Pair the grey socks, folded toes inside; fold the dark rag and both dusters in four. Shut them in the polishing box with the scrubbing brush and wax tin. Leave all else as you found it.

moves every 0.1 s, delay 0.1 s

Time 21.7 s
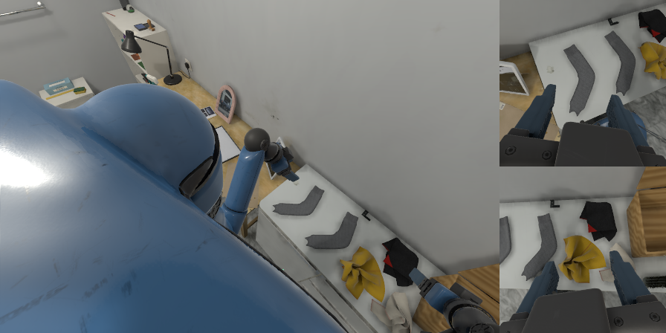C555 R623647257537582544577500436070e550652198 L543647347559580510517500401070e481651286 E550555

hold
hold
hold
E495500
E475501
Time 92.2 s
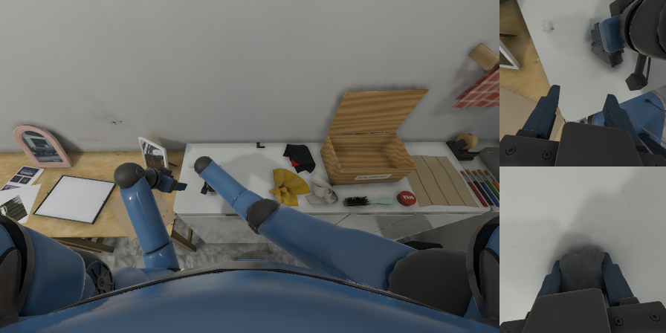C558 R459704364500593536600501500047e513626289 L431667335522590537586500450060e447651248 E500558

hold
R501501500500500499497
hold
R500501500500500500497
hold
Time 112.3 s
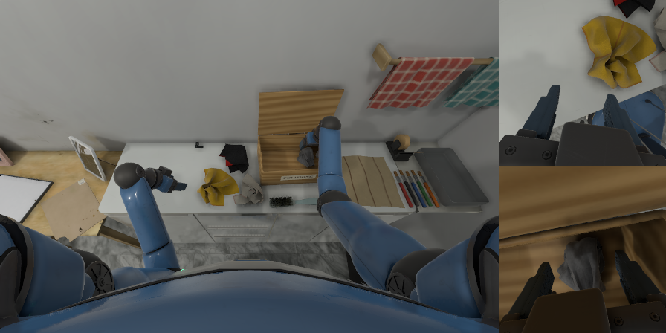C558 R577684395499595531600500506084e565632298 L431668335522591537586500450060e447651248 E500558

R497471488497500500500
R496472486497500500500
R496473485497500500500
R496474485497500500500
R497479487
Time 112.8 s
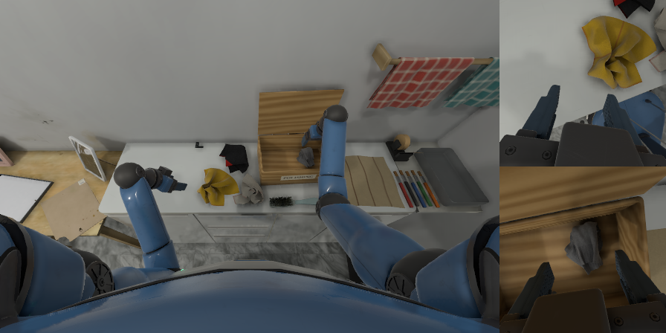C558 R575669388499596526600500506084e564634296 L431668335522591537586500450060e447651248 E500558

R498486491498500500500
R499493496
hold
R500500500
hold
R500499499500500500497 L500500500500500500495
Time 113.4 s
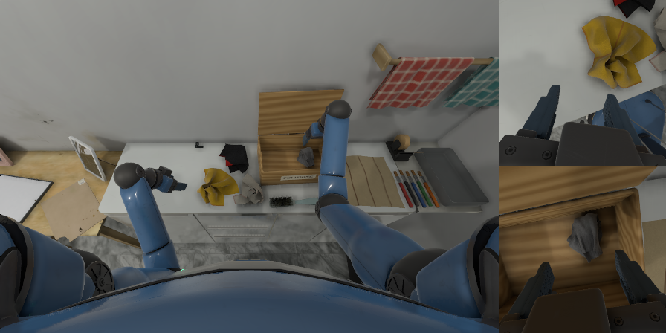C558 R574664384499597524600500506084e564634296 L431668335522591537586500450060e446651248 E500558

R499499497501499499496 L503500503499497499500
R497499495501496499500 L506500508498494499500
R494498491501494499500 L509500514497491498500
R492498488501492499497 L512501518495489496495
R491498487501491498500 L514502519495487496495
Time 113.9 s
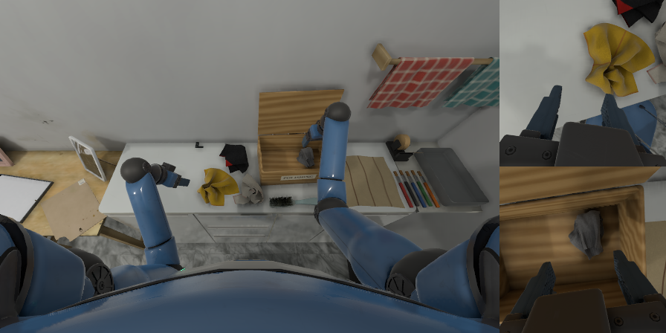C558 R572663381499597526599498512077e563636293 L434668340520591535591496459052e446650251 E500558

R491498487501491498497 L514502519495487496495
R491497487502491498500 L514502518495487496496
R491498487502491499497 L514503517495487496500
R491498487501491499500 L515504517495487497500
R491498487501491498497 L515504517495487497500
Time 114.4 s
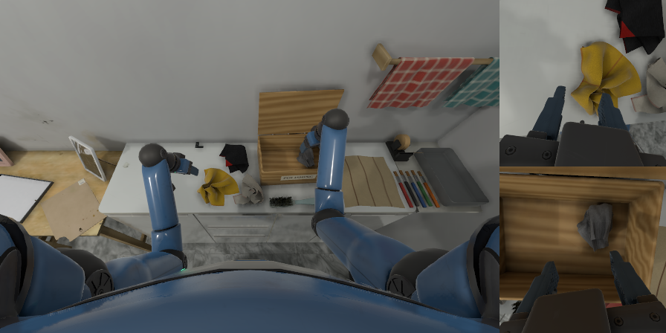C558 R568662374497596528595494529071e561640287 L442670350519593531598486484046e445649260 E500558

R490498488502491498500 L515504517495487496500
R490499488502490498497 L515504517495487496500
R490499488501490498500 L515504516495487496500
R490499488501491498497 L516505515495487497500
R490500487502490498500 L517506516495487497500
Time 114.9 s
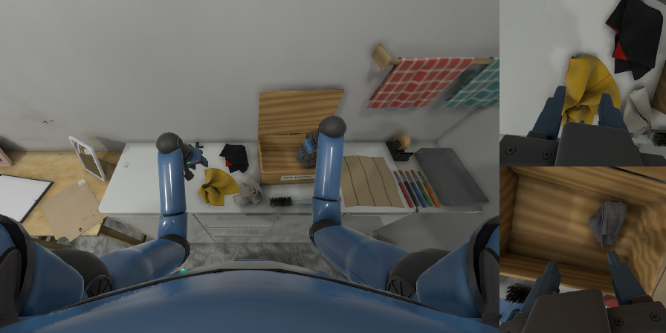C558 R562661368496595531588489546062e559643280 L450672359518595526597479511046e446647270 E500558

R489500487502489498497 L518507517496486497500
R488500487502489497500 L518509516496486498500
R488500488502488497497 L518511516495487498500
R488500488502488497500 L518512516495487498500
R488499488502489497497 L519513516496487498500
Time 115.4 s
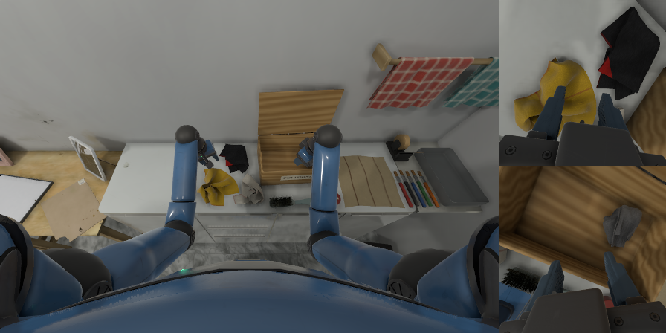C558 R556661361494594533576483563056e557646273 L460677369516597521590477538046e449644279 E500558

R488500488502489497500 L520515515496486498500
R488500488502488497497 L520516515496486498500
R487500488502488497500 L520517514496487498500
R487500489502489497497 L519516513496487498500
R490500491502491498500 L515513510496490498500
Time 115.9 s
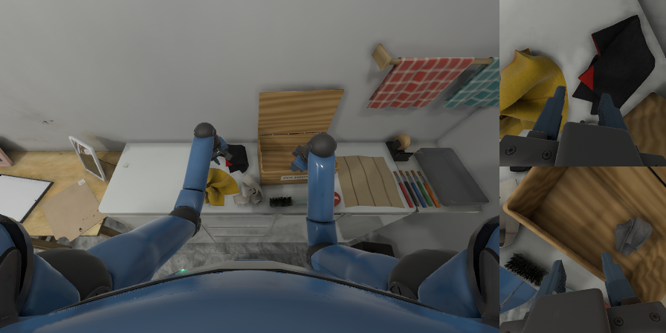C558 R549661354492593536559476577047e556648266 L471687377514598516576479561046e453639288 E500558

R493500494501494499500 L511509507498493498500
L505504503499496499500
R499500499500499500500
hold
L500500500
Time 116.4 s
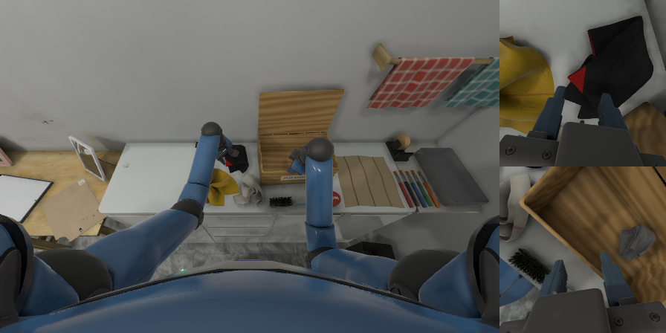C558 R546661352491593536552474581047e555649263 L475690379515598514570480569046e455637292 E500558

hold
L500500500
L500502500
L500504500
R500499500 L500505501
L500505501
L500505501
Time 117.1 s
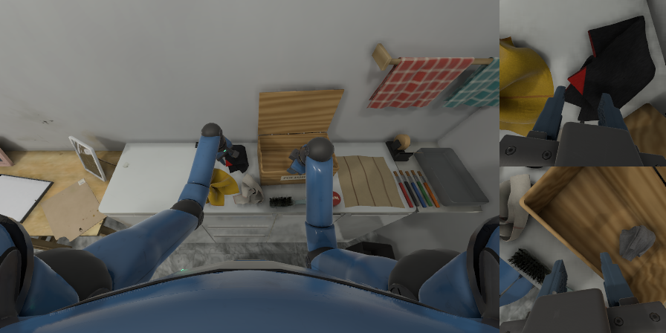C558 R546661352491593536552474581047e555649263 L475692380515598514570479569046e455636292 E500558

L500505501
L501505501
L501505500
L500505500
L500505501
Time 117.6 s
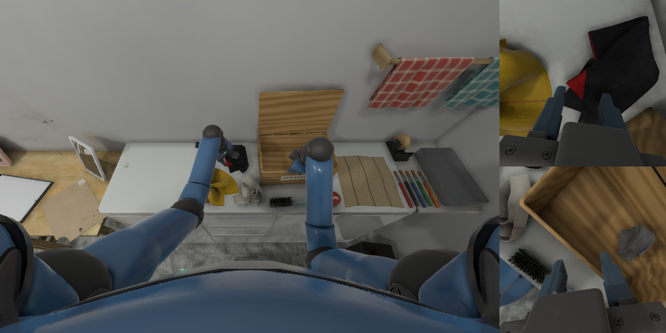C558 R546661352491593536552474581047e555649263 L475695380515598514570480569046e455636293 E500558

L500506501501500500500
L500506500
L500505500
L500505500
L500505500
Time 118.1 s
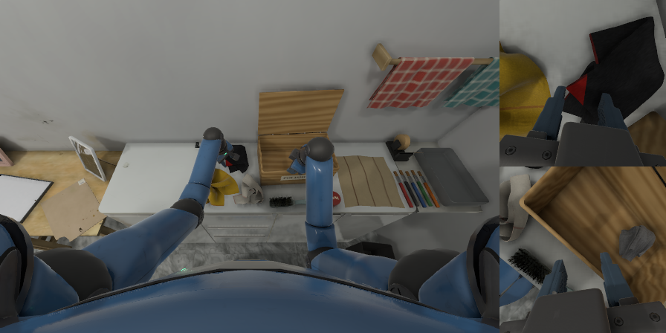C558 R546661352491593536552474581047e555649263 L475698381515598515570479569046e456636293 E500558

L500505500
L500505500
L500505500
L500505499
L500504500
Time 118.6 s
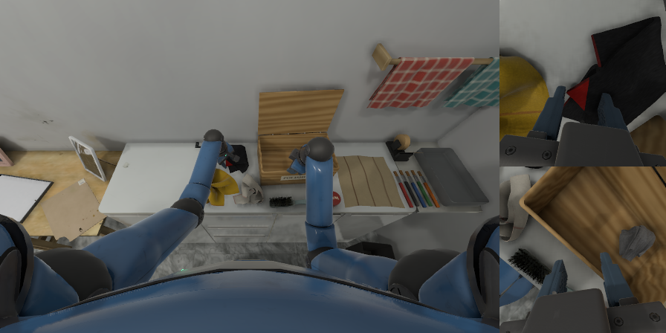C558 R546661352491593536552474581047e555649263 L475701381515598515570479569046e456636293 E500558

L500505500
L500505500
L500504500
L500503500
hold
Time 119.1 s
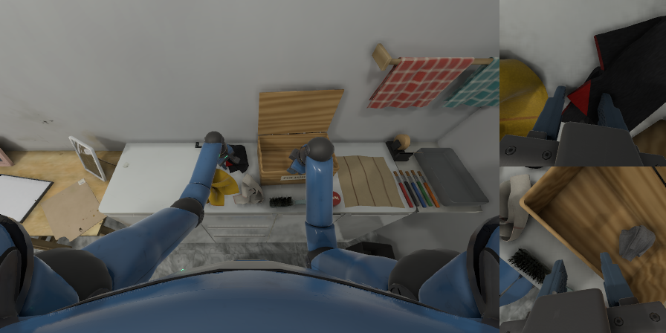C558 R546661352491593536552474581047e555649263 L475704381515598515570479569046e456636293 E500558

hold
R500500500
L500501500500500500496
hold
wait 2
L500500499499500500496
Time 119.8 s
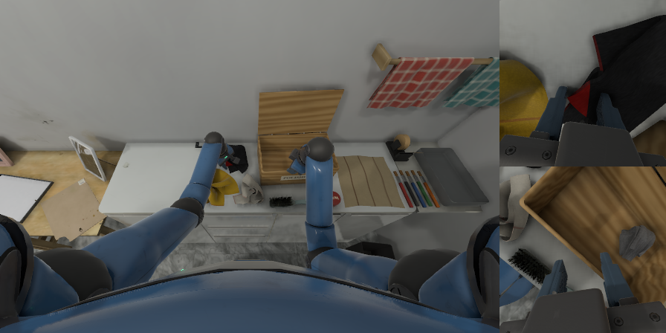C558 R546661352491593536552474581047e555649263 L475704381515598515570478568042e456636293 E500558

hold
L500501500500500500496
hold
L500500500500500500496
hold
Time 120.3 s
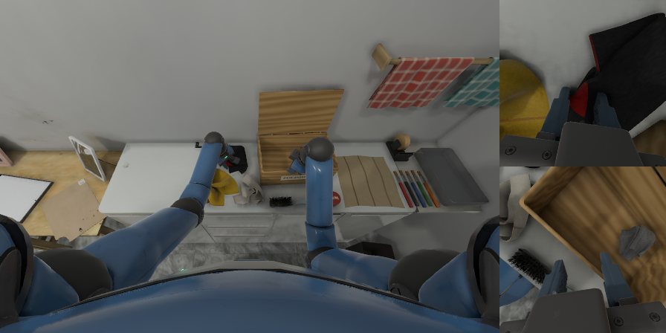C558 R546661352491593536552474581047e555649263 L476704381515598515570478568034e455636294 E500558

L499501499500500500496
hold
L500501500499500501496
L500501500
L500501500500500500496
